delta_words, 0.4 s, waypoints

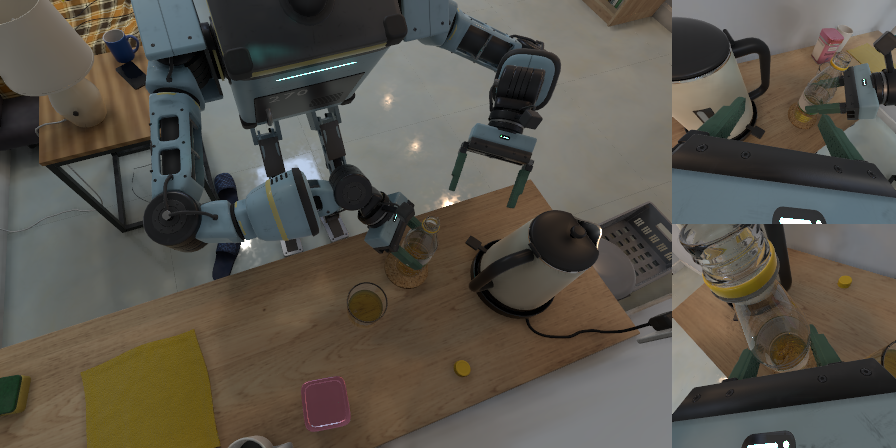R 187 688 293, 72 61 -33, -41 -1 -91, 60. L 296 599 375, -28 53 -80, -94 1 34, 102. Camera 792, 2 89 45, 100 -2 0

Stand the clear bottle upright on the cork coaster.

R down 6 tipaway 0 close 10 L right 0
